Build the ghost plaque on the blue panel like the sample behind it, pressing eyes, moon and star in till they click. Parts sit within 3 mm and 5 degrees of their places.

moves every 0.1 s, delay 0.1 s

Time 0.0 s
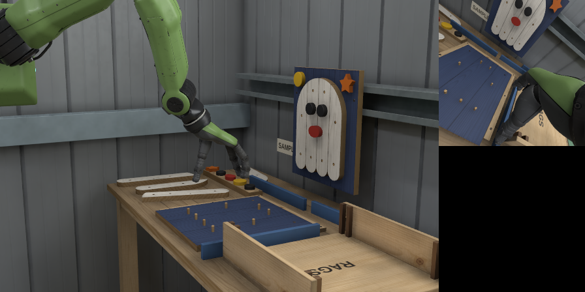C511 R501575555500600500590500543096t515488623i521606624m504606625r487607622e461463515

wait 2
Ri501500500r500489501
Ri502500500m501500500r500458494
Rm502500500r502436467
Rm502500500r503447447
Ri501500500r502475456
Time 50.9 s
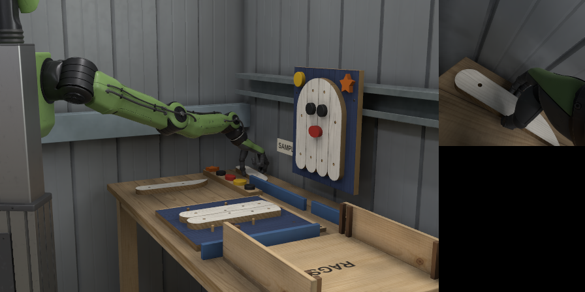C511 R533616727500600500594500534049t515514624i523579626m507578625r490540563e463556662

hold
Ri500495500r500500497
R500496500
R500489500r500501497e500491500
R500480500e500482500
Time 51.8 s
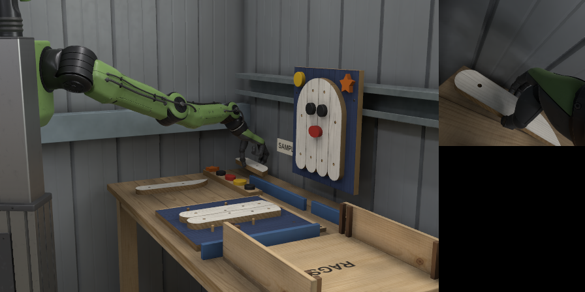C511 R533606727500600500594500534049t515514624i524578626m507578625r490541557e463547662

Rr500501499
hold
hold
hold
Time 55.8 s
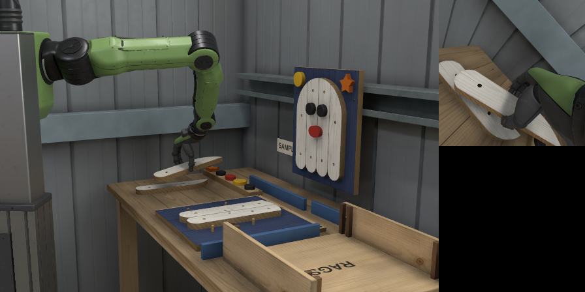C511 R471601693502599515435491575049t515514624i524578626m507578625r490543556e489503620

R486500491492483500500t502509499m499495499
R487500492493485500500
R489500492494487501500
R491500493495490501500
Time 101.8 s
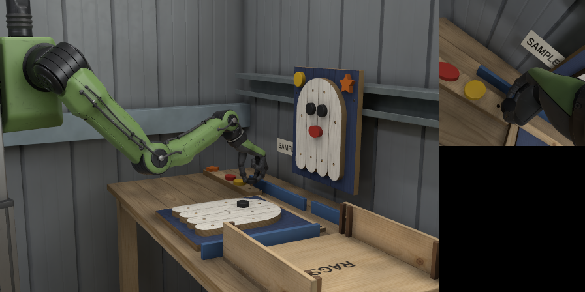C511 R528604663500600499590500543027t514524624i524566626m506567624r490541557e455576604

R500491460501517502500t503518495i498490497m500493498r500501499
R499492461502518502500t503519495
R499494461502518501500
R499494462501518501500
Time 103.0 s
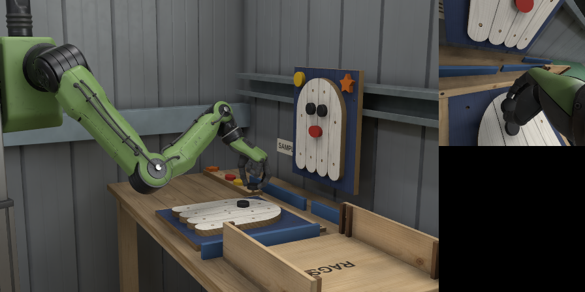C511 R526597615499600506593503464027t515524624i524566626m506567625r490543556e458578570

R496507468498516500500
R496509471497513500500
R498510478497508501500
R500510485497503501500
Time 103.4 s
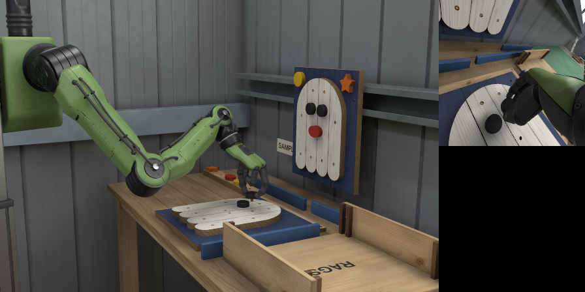C511 R524600601501600503582501443027t515524624i524566626m506567625r490543556e457577561

R500507492
hold
hold
hold
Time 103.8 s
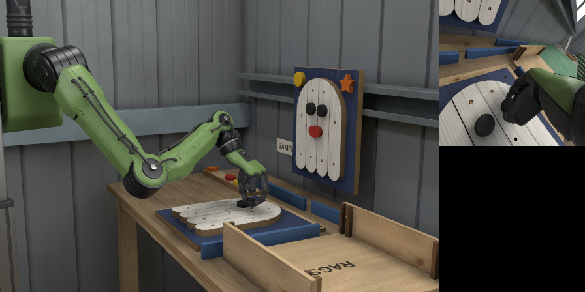C511 R524603597500600500581500441027t515524624i524566626m506567625r490543556e457577559

R500500500500499500500
R501500501500498499500
R501501501500498499500
R500502500500498499500
R500504500
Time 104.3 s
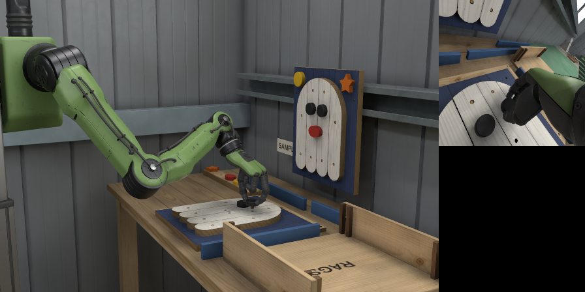C511 R525603597501600500582499443027t515524624i524566626m506567625r490543556e456577558

R500505500500499500500
R499506500500498500500
R499506501
hold
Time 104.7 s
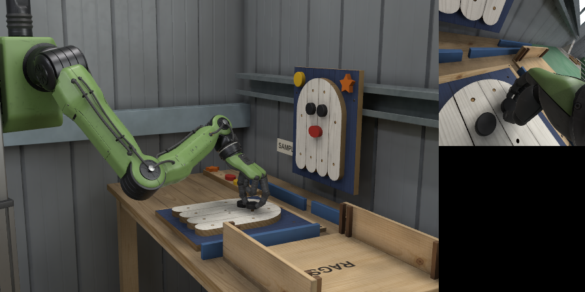C511 R525605597502600500583499445027t515524624i524566626m506567625r490543556e455577557

R500501500
hold
hold
R500502500500499500500t502520494i498488496m500492497
R500505500t502516496i499491497m500494498
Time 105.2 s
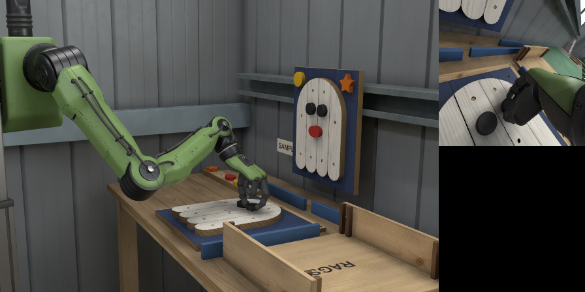C511 R525606597502600501584499445027t515524624i524566626m506567625r490543556e455578557

R500504500500499500500t501505499i500497499m500498499
Rt500499500i500501500m500501500
Rt500498500i500502500m500502500
Rt500497500i499503500m500503500
Rt500496500i500504500m500504500
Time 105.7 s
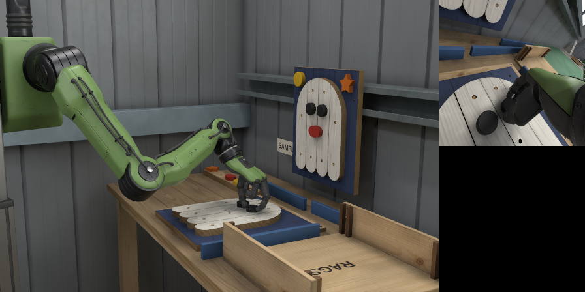C511 R525607597502600500584499446031t515522624i524568626m506569625r490543556e454578557

Rt500494500i500508500m500506500r500498504
Rt500497500i500507500r500497506
Rr500497507
Rr500499506
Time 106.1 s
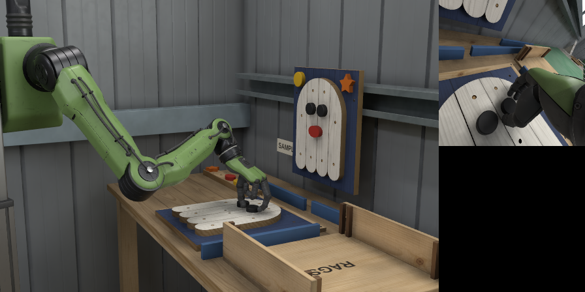C511 R525607597502600500584499446042t515517624i524575626m506574625r490541559e454578557

R500499500
R500494500500502501500r500501503
R500489501500503502500i500499500
R496490503500501501500
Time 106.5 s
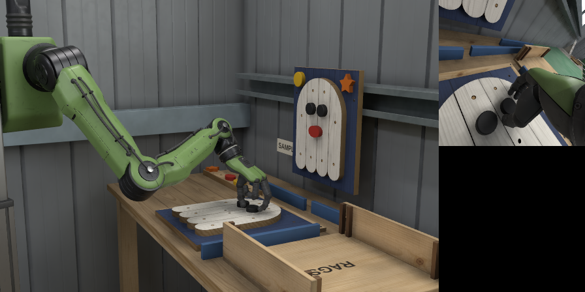C511 R525606597501600500584499445043t515518624i524576626m506575625r490540565e455578557

R491494506500497500500
R486498508500493500500
R484501510500490500500
R489504507500492500500
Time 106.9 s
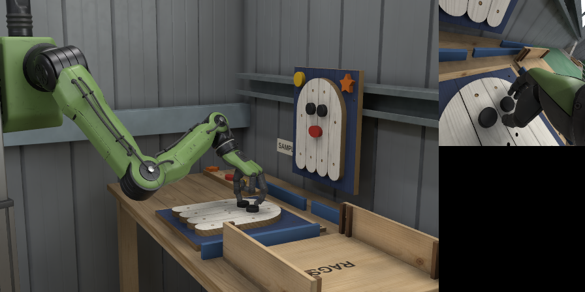C511 R521603600500600500586500448043t515518624i524576626m506575625r490540566e454578558

R496506503
R500507501500498501500
R501508501500498501500
R500511500500498501500i500501500m501501501
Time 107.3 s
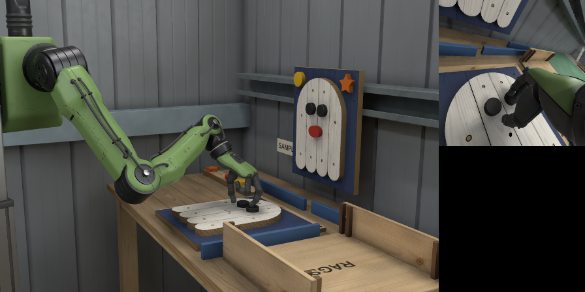C511 R519605601501600500589499455043t515518624i524575625m506575625r490540566e452580557

R500514500500498501500
R500514500
R500512501m501503502
R501505501500502503500
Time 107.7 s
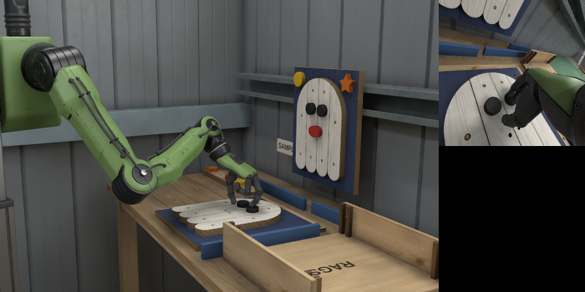C511 R519606601503600500591498458042t515518624i524575625m506574624r490540566e451580555

R501497501500505503500i500502501m501504502
R504495499500507502500
R508495497500507501500m500502500
R512496493500508500500i500499500m499499499
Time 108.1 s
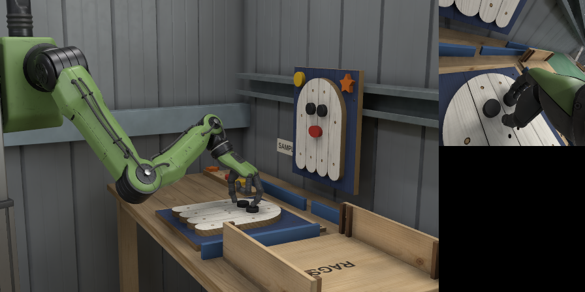C511 R519605601500600500588500452044t515518624i524576626m507577626r490540566e453579557

R514499492500508500500
R511503494500505500500
R505506496
R501508498500499500500
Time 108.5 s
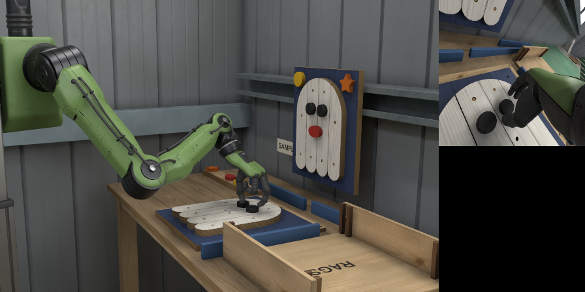C511 R525604598500600500583500444044t515518624i524576626m506576625r490540566e456577559

R499509499500498500500
R500506500500498500500
hold
hold
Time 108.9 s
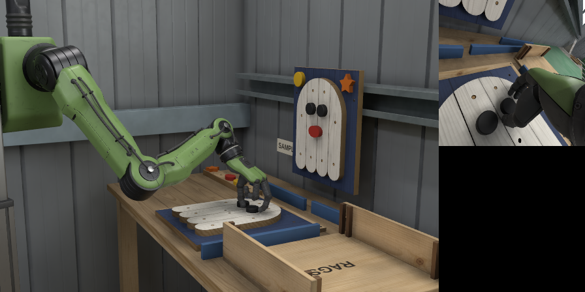C511 R525608597500600500584500445044t515518624i524576626m506576625r490540566e455578558

Rt500504500i500495500m500496500
R499500500t500505500i500494500m500495500
Ri500494500
Rt500504500i500494500m500495500
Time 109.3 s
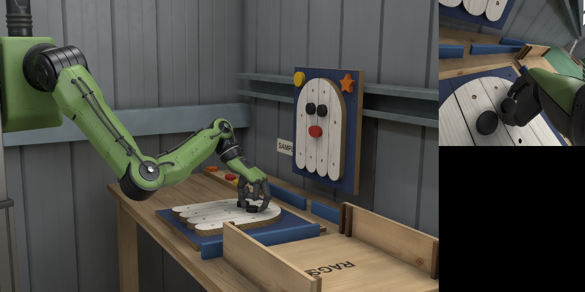C511 R525608597500600500584500446036t515521624i524571626m506572625r490540566e455578558

Rt500504500i500494500m500495500
Rt500499500i500494500m500495500
Ri500499500m500495500
Rt501505499i500496499m500499499
Rt502515497i499494498m500497498r500500498
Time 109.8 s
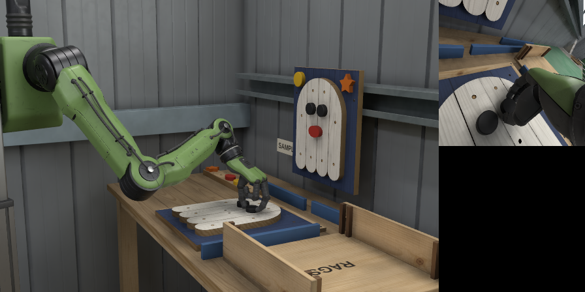C511 R525608597500600500584500446031t515521624i524566626m506567625r490540566e455578558

Rt502522495i499490497m500494497r500500497
Rt501517496i499492497m500495498
Ri498491497m500494498r500500497
Rr500500497
R500498500i498491498
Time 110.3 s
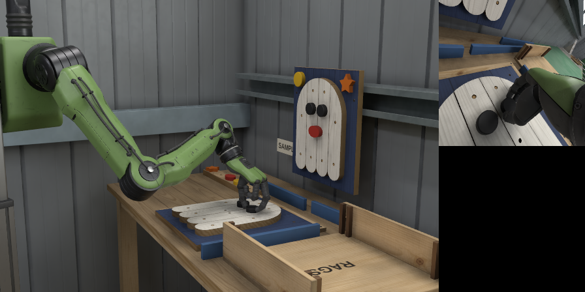C511 R525608597500600500584500446028t515524624i524566625m506567625r490540562e455578558

Rr500500497
R500498500
hold
Rr500501498
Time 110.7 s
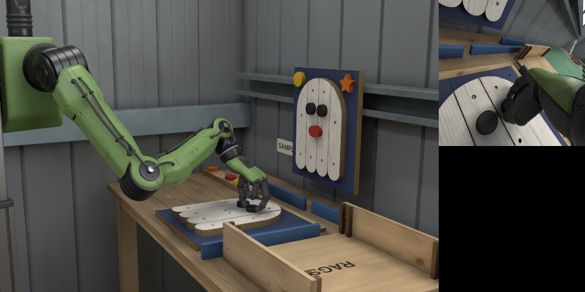C511 R525607597500600500584500446028t514524624i524566626m506567625r490540559e455578558

hold
Rt501511498i499493498m500496499
R500500500t500504500i500498500m500498500r500499501
R500501500t500499500i500501500m500501500
Rt500498500i500502500m500502500
R500500500t500497500i500504500m500504500
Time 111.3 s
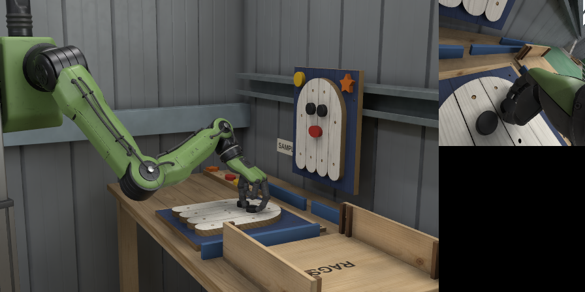C511 R525608597500600500584500446031t514522625i524567626m506568625r490540558e455578558

R500494500500501500500t500496500i500504500m500505500
R500488500500502500500t500495500i500508500m500506500r500500504
R500486501t501498500r500500505
R500487500500501500500m500503500r500500505
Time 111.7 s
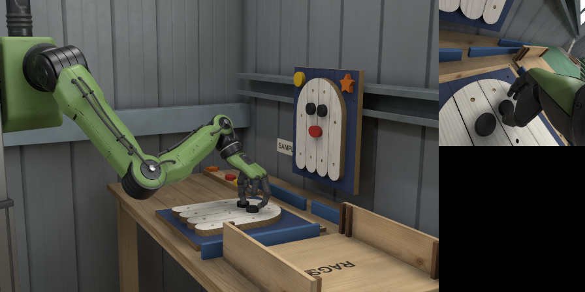C511 R525604597500600500583500444041t514518624i524574626m506574625r490540560e456577558

R500492500i500501500r500500504
hold
R499500500500500500500
Rr500500501
B500500501
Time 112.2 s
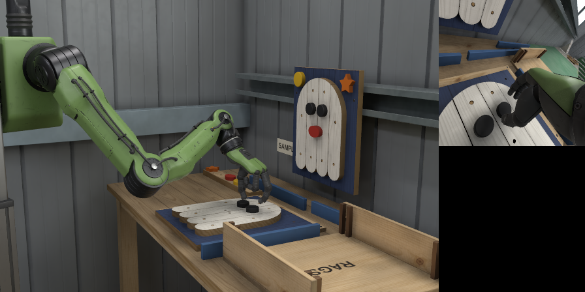C511 R525601598500600499582499443043t515518624i524576626m506576625r490540565e457576559

B500500509
B500500523
B500500540
B500500554
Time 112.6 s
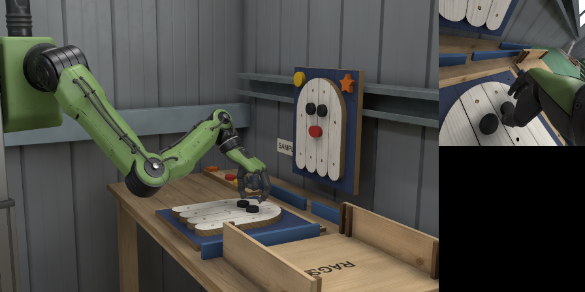C511 R525602602500600499584499446043t515518624i524576626m506576625r490540566e458577562

R500500502 B500500563
B500500567
B500500566
B500500562
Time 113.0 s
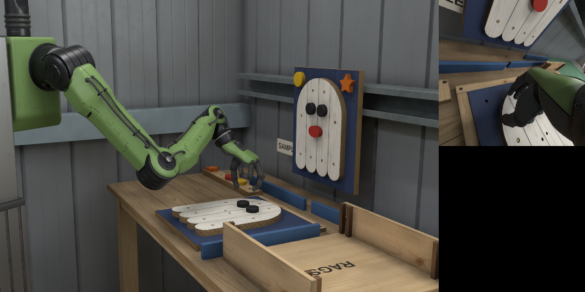C511 R521602632500600500593499462043t515518625i524576626m506576625r490540566e462577580

B500500553
B500500541
R500500499 B500500525
B500500510
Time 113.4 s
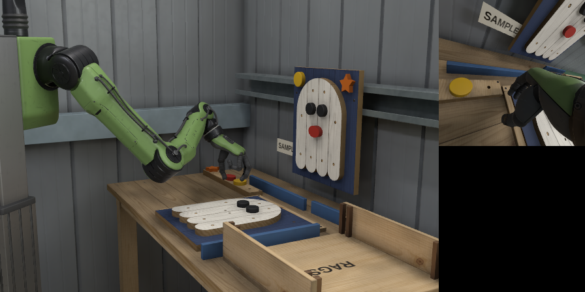C511 R512602658501600499598499478043t515518625i524576626m506576625r490540566e464577597

R500500499
hold
hold
hold
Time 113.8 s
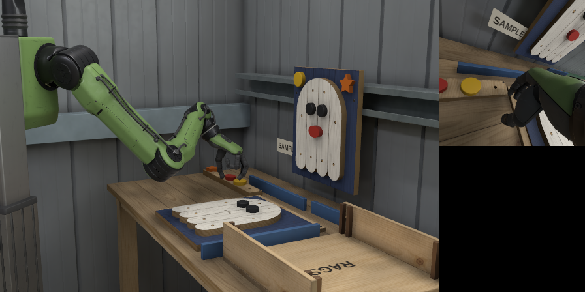C511 R511602660501600499598499480043t515518625i524576626m506576625r490540566e464576598

R500500505500497500500i500499500
R501500511500494501500
R502500517500491501500
R501500523500488501500
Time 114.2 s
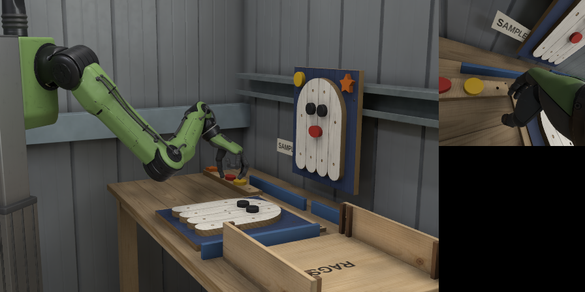C511 R512602662500600499599500484043t515518625i524575626m506576625r490540566e463577600

R501500528500485501500
R501500531500484501500
R500500533500484501500
R500500535500484500500
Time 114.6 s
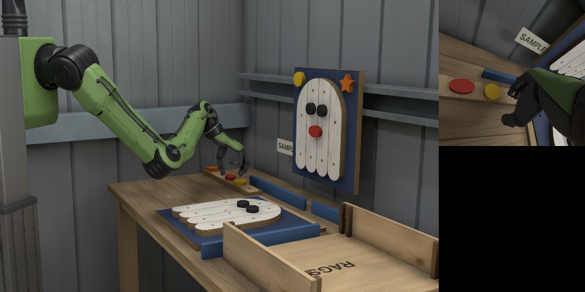C511 R512602674498600499600502505043t515518625i524575626m506576625r490540566e462577608

R500501535500483500500
R499501535500484499500
R499502532501486499500
R499503528501488499500
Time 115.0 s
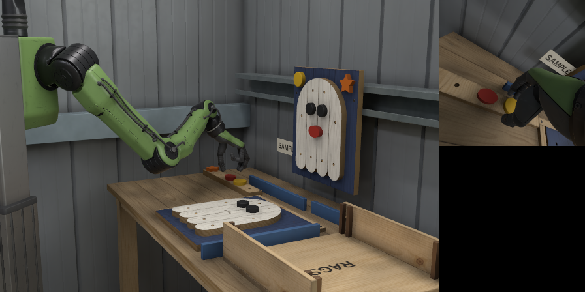C511 R512602689498600498595502530043t515518625i524575626m506576625r490540566e459576619

R498504522501491499500
R498504515502495499500
R498503508
hold
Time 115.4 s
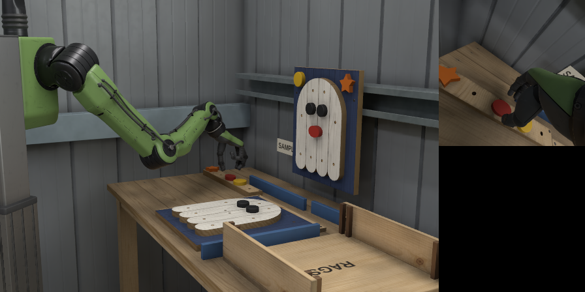C511 R512604699500600499590500543043t515518625i524575626m506576625r490540566e457575625

hold
R500500500500500500500
R500501500
R500508500
R500515500500499500500
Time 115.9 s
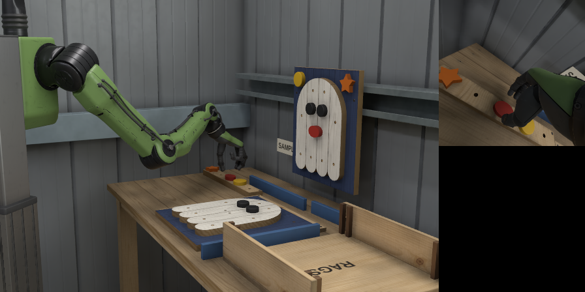C511 R512605700500600500590500543043t515518625i524575626m506576625r490540566e457575625

R500516500
R500514500500499500500
R499508500
R499502500500499499500
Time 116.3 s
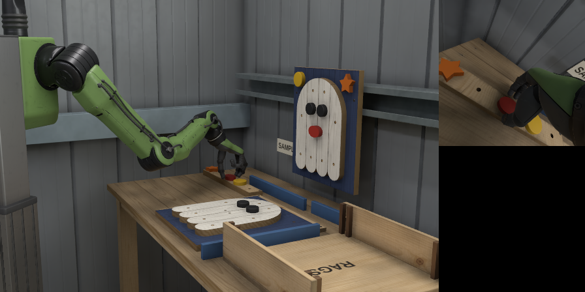C511 R512611700500600500590500544043t515518625i524575626m506576625r490540566e456577624

hold
R500500500500500500500t500505500i500494500m500496500
hold
R500500500t500505500i500493500m500495500
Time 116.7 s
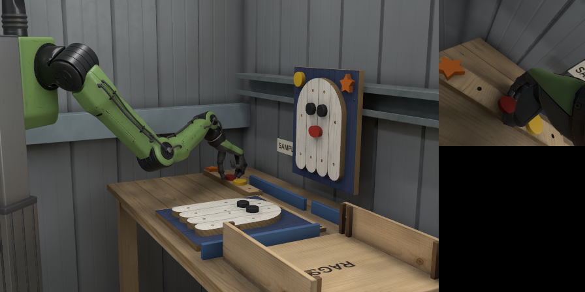C511 R512611700500600500589500545038t515520625i524572626m506574625r490540566e455577624

Rt500505500i500493499m500495500
Ri500493500
Rt500500499i500499499m500495500
Rt500500499m500495500
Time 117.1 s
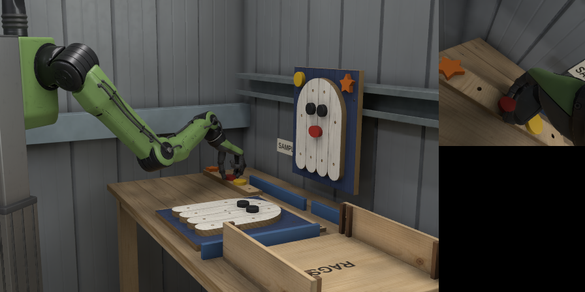C511 R512611700500600500589500545031t515522625i524567626m506569625r490540566e455577624

Rt500504499i499496499m500500499
Rt501512498i499493499m500499499r500500499
Rt501519496i499490498m500496498r500500497
Rt502522495i498488497m500492497
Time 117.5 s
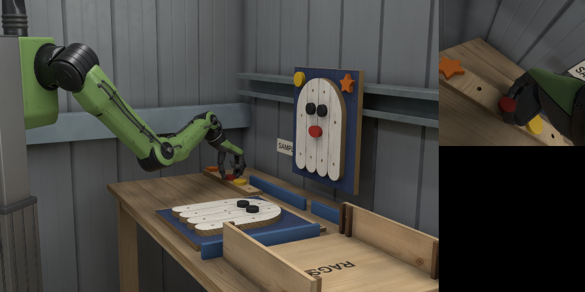C511 R512611700500600500589500545029t514523624i524566626m506568625r490540566e455577624

Rr500500497
Rt503519495m499491497r500500497
hold
Rr500500497
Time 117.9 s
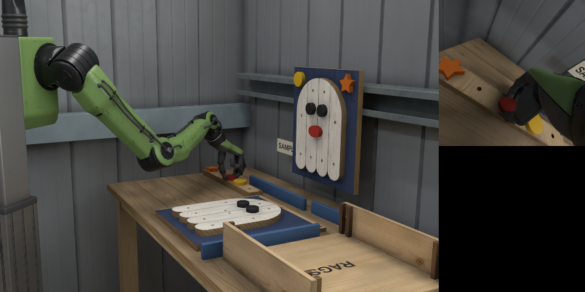C511 R512611700500600500589500545028t514524624i524566626m506568625r490540562e455577624

R500499500
R500493500r500501497
R500486500500501500500
R500479500500502500500
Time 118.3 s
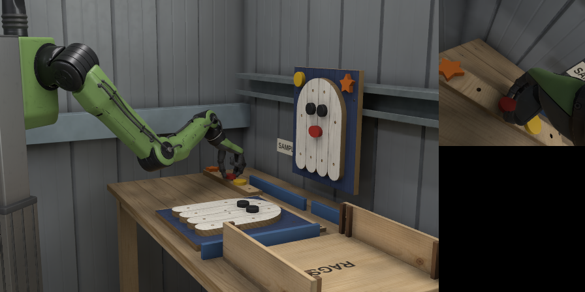C511 R512609700500600500589500545028t514524624i524566626m506567625r490541558e456577624

R500476500i499487496r500501498
R500478500500501500500
R500484500500501500500
R500491500t503520495m500493498r500501499
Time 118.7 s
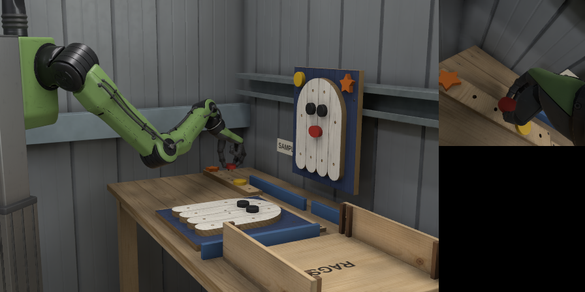C511 R512600700500600500590500543028t514524624i524566626m506567625r490542556e457575626

hold
hold
hold
R500499500
R500494500e500494500
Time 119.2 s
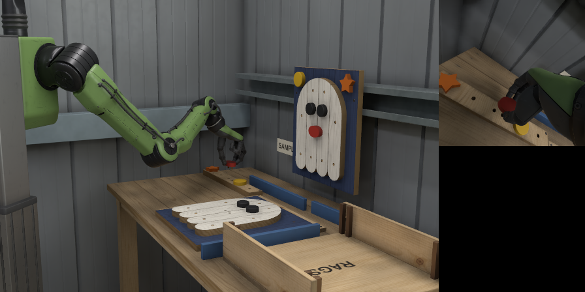C511 R512599700500600500591500542028t514524624i525566626m506568625r490543556e458574626

R500487500e500487500
R500481500e500482500
R499477500e501480500
R500475500e501479501
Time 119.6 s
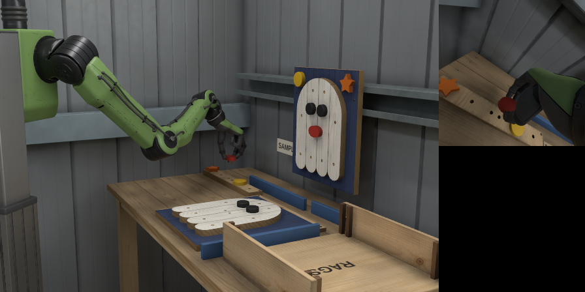C511 R512592700500600500591500542028t514524624i525566626m506568625r490543556e458569626

R500478500e501479500
R500479500e500479500
R500479500e500479499
R500479499e500479499
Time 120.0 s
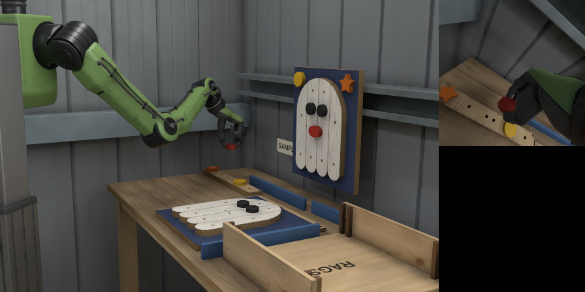C511 R512582700501600500591500542028t514524624i525566626m506568625r490543556e458560627

R499478499e500479499
R500478500e500479500
R500479500e500479500
R500478500e500479500
